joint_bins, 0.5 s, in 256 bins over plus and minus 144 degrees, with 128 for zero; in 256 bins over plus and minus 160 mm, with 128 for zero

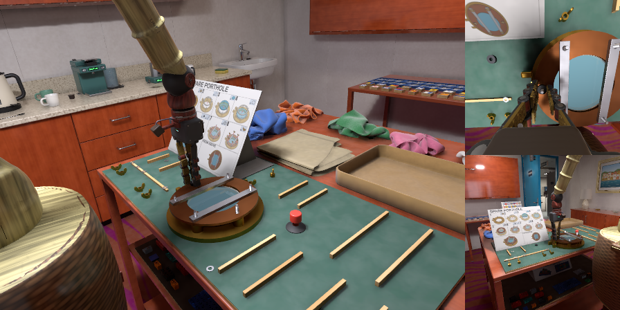R joints -17 6 51 95 -1 29 18, 482 137 78, 0 -1 -100, 0 -100 1, 19. Torso joints 258. Base. Camera 109 -586 487, 53 75 -40, 79 -61 -8

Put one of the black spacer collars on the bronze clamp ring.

128 128 128 128 129 128 127 63 128 128 128 128
